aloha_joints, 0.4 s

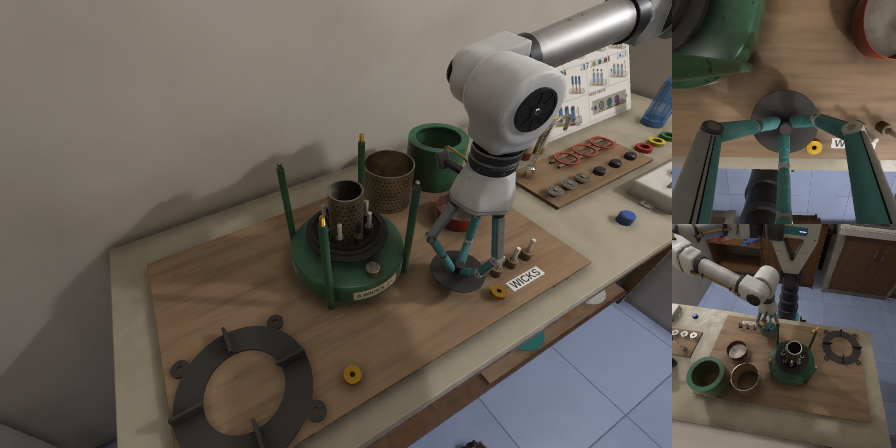R joints 106 37 -108 116 -86 77 17, 407 -67 873, -1 0 -100, -48 -88 0, 12, tips 0 -12 199, 12 7 199, -10 6 199. Torso joints 302. Camera 182 271 1322, 65 -32 -69, -48 -88 -5
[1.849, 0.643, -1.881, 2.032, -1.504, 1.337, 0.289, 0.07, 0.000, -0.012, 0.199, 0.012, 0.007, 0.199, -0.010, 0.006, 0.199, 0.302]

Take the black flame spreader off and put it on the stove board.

[1.795, 0.631, -1.923, 2.019, -1.573, 1.285, 0.317, 0.00, 0.000, 0.002, 0.194, -0.008, -0.005, 0.190, 0.008, -0.004, 0.191, 0.304]
